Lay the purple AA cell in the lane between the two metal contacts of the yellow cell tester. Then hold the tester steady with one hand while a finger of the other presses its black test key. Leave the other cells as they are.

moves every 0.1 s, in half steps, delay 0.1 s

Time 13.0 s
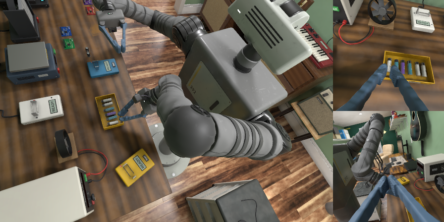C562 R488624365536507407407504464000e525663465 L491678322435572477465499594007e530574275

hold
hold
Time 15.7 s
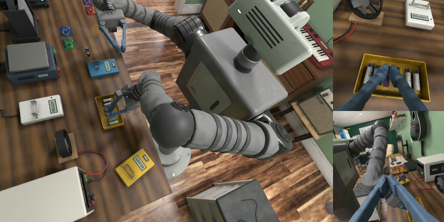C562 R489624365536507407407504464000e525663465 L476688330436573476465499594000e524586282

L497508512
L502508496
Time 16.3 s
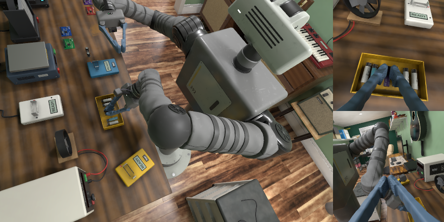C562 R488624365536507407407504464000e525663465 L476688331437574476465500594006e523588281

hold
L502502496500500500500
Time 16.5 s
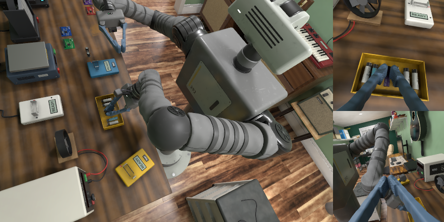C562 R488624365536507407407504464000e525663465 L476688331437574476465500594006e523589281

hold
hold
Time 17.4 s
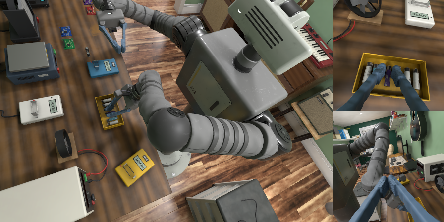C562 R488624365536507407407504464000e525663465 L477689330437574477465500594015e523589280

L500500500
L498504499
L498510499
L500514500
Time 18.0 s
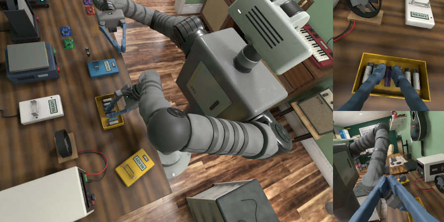C562 R488624365536507407407504464000e525663465 L477690330437574477465500594015e523590281

hold
hold
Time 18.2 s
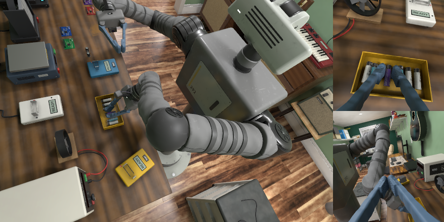C562 R488624365536507407407504464000e525663465 L476691330437574477465500594015e523590281

L500506500
L500506500500500500492
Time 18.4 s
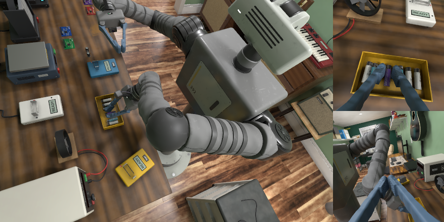C562 R488624365536507407407504464000e525663465 L476691330437574477465500594015e523590281

L500506500500500500492
L500506500500500500492
hold
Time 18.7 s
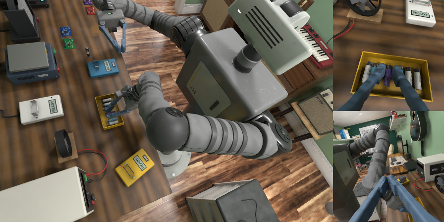C562 R488624365536507407407504464000e525663465 L477691330436574476465500594015e523590281

hold
L500506500500500500493
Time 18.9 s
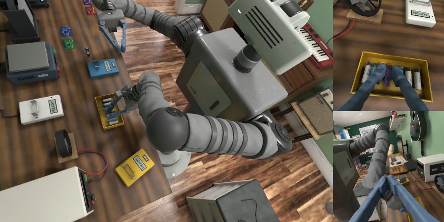C562 R488624365536507407407504464000e525663465 L476691330436574476465500594012e523590281

L500506500500500500494
L499502502501500498494
L499500502
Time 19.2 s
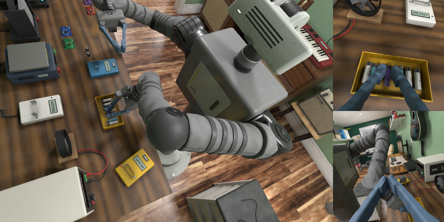C562 R488624365536507407407504464000e525663465 L476691330436573476465500594012e523590281

L498496505
L498494510500500500500
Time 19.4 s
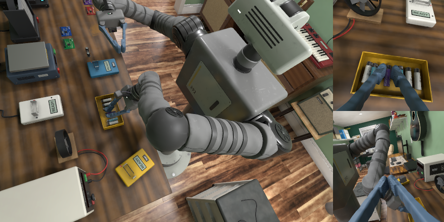C562 R488624365536507407407504464000e525663465 L476691331437574476465500594012e523590281

L496492509
L498490510
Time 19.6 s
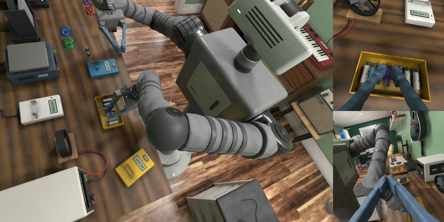C562 R488624365536507407407504464000e525663465 L476690331437574477465500594012e523590281

L497488507
L499482506
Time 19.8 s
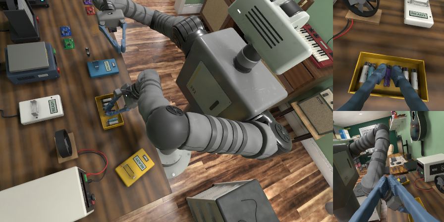C562 R488624365536507407407504464000e525663465 L476689332437574476465500594012e523590282

L499470502
L501458498500504500500
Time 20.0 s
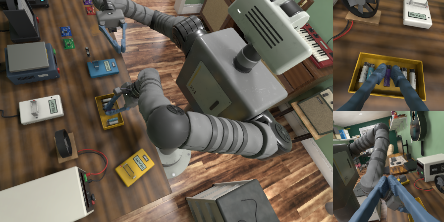C562 R488624365536507407407504464000e525663465 L476688332437574476465500594012e523589282

L505452485500516500500
L511452470500530500500
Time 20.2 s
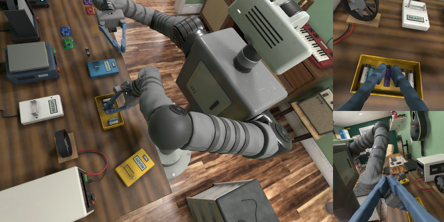C562 R488624365536507407407504464000e525663465 L476684332436574477466500594012e524587281

L520456450500542500500
L527462440500546500500
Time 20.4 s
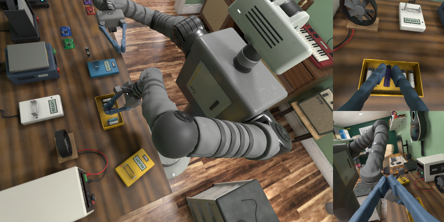C562 R488624365536507407407504464000e525663465 L477681330435574483474500597012e525584276

L524476452500534500500
L515488472
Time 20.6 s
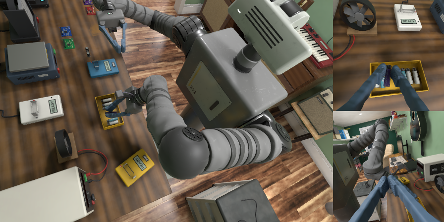C562 R488624365536507407407504464000e525663465 L479677325433574491487500599012e528580266

hold
hold
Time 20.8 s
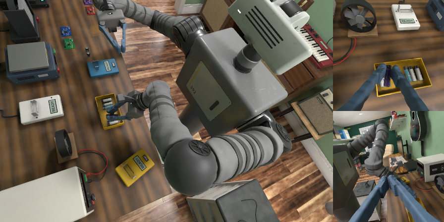C562 R488624365536507407407504464000e525663465 L480677323433574495492500600012e531579260

hold
hold
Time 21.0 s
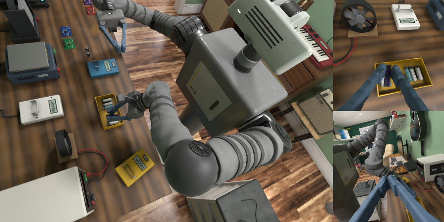C562 R488624365536507407407504464000e525663465 L480677322433574495492500600012e531579259

R510512474504500502500e497492503 L507496479500510500500
R523526444507500503500e492490503 L517494457500518500500
R538542412513500506500e481484503 L529490430500530500500e556484396
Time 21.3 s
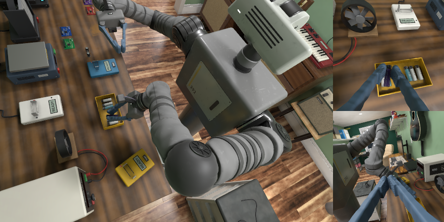C562 R489625365536507407407504464000e525663465 L480677322433574495493500600012e532579258

R547552392516500507500e469478501 L538490416500534500500e577486372
R550558380518500508500e449464501 L541490409501538498500e595490361
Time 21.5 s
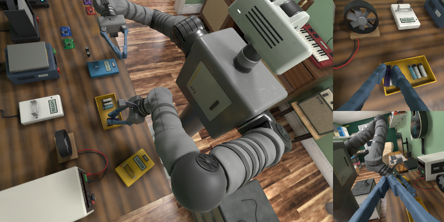C562 R491628358536511407407504464000e523662465 L482676317432574500500500600012e535578251

R548560375520500509500e430446499 L544492408501540498500e608508353
R539556384518500508500e414430496 L540496415501536498500e612526358
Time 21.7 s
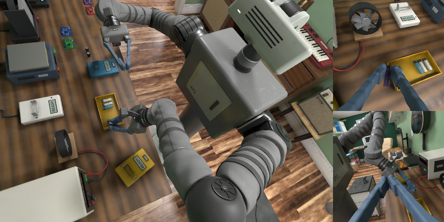C562 R495632349536516408407504464000e520659465 L485675310433574507511500599012e542576240

R529552392518500508500e405420488 L537498422500534500500e612540373
R519550403516502507500e403430476 L534500430500530500500e608542391
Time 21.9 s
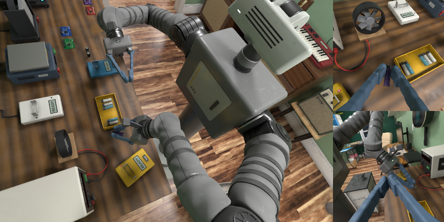C562 R499637338536522409407504464000e513654465 L489674302434574515522500598012e551578228

R514548410516502507500e409468455 L529500436500528500500e605538409
R512546415516502509500e419516431 L528502442500526500500e599532426
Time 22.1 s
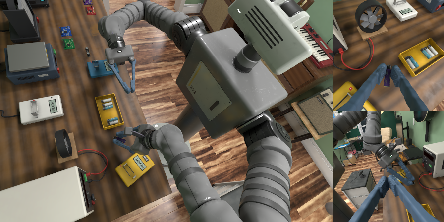C562 R501641330536527411407504464000e505648463 L492674296436574520530500595012e560581218

R514544414516502509500e423544413 L525502443500526500500e596526438
R522550402520502509500e417556386 L528504438500530500500e601518447
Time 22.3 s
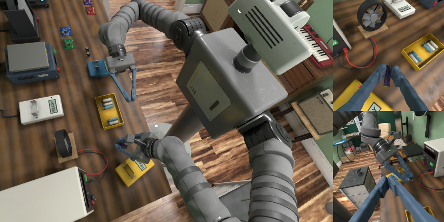C562 R502645323535531412407503464000e498648459 L494674292438574525537500593012e568584211

R535556388524500511500e410558359 L532506433501534498500e600504457
R549562382529500513500e407552336 L534508434501538498500e588478476
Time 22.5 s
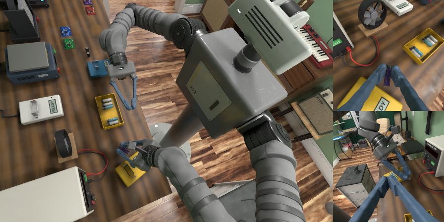C562 R503649316534536413407503465000e492653451 L496675287440574529544500590012e576586207

R558562386530500516500e415540324 L531508437503540499500e561446501
R558556410530502516500 L525506450502534501500e533440515
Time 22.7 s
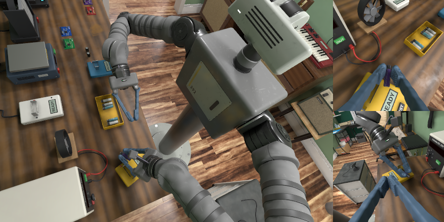C562 R507654307533543416407503464000e485658438 L499676281444575536553500585012e584585204

R553548436528502515500 L512502459501528503500e519458511
R546542455527502514500 L505502469498522504500
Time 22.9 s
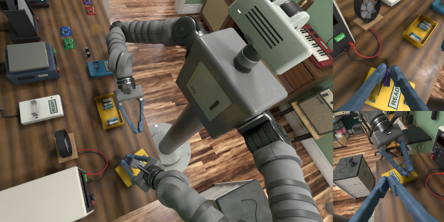C562 R512659298532551420407502464000e479661424 L502677277449575542562499578012e588581205

R542540464527500514500 L505502474499520502500
R535538472527500512500 L509506480500522500500
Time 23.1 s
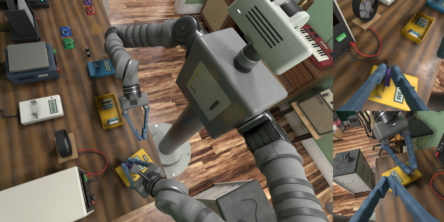C562 R516663293528560425406501465000e474661411 L502677273451574546568500573012e591581204

R524532480524500511500 L512506483502522501500
R514522489516500507500
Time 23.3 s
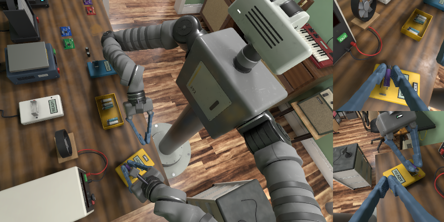C562 R519666291527565429406500465000e472660407 L503677272453574548571500570012e593585202

L506502496
R503504499 L503500499
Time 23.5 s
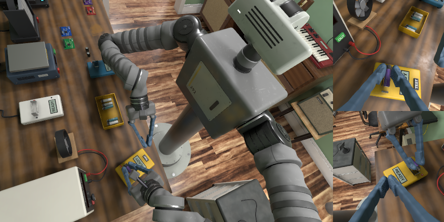C562 R520668290525569433406500465000e471658402 L503678271456574550575500566012e595590200

L501500498500502500500
hold
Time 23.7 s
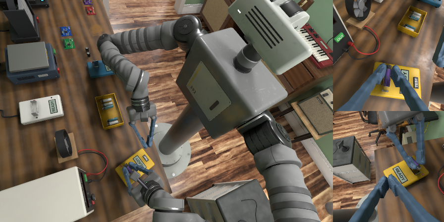C562 R521668290525571434406500465000e470658400 L504678271456574551576500565012e596591199

L500500500
hold
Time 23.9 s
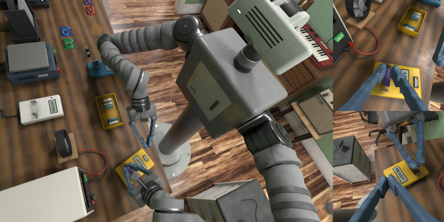C562 R521668290525571434406500465000e470658400 L504678271456574551576500565012e596591199

L502506501
L503514499e502518495
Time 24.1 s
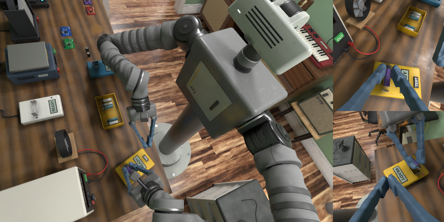C562 R521668290525571434406500465000e470658400 L504678271456574551576500565012e596591199

L503524499e503526493
L503528499e501530492
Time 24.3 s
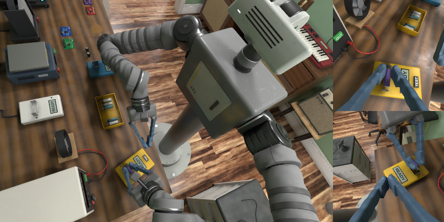C562 R521668290525571434406500465000e470658400 L504679271456574551576500565012e596593199

L501530498e498528495
L501528498e498528495
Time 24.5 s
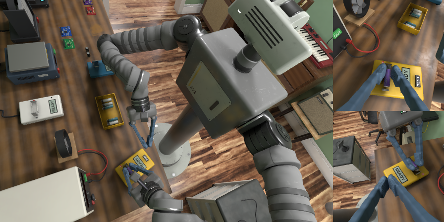C562 R521668290525571434406500465000e470658400 L504681271456574552576500565012e596595198

L500522500e497522497
hold
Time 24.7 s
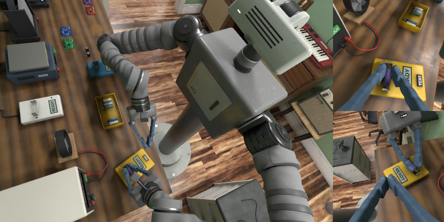C562 R521668290525571434406500465000e470658400 L504683270456574552576500565012e596597198

hold
hold
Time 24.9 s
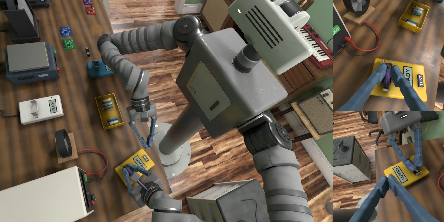C562 R521668290525571434406500465000e470658400 L504683270456574551576500565012e596598198

L502510501
hold
L502510501501500498517
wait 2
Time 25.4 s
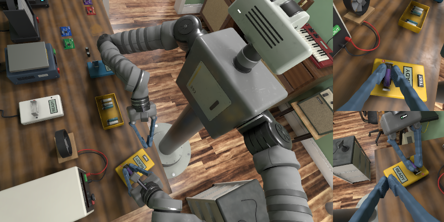C562 R521668290525571434406500465000e470658400 L504683270456574551576500565012e596598197

hold
hold
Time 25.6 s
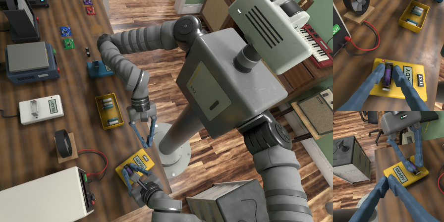C562 R521668290525571434406500465000e470658400 L504684270456574552576500565029e596599197

hold
L500504500
L500508500
L500510500e499512497
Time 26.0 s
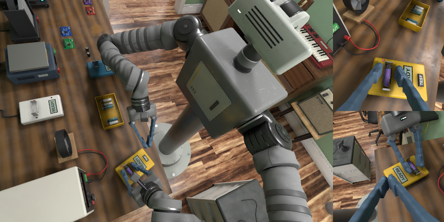C562 R521668290525571434406500465000e470658400 L504684270456574551576500565029e596599197

Le499512497
hold
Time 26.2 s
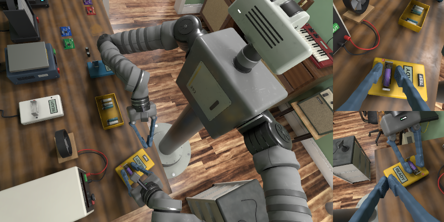C562 R521668290525571434406500465000e470658400 L504684270456574552576500565029e596599197

hold
hold
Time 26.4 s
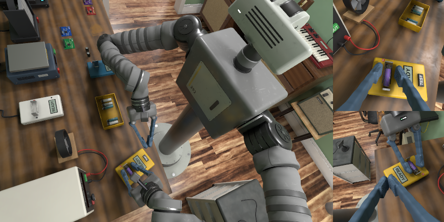C562 R521668290525571434406500465000e470658400 L504684270456574552576500565029e597600197

R507514485 L500510500500500500490
R512528468 L500510500500500500490
R520546452 L500510500500500500490
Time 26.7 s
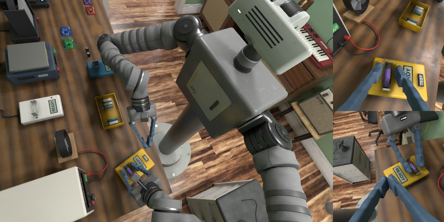C562 R521669290525571434406500465000e470658400 L504684270456574552576500565029e597600197

R521556448
R518558455 L499510502498500499491
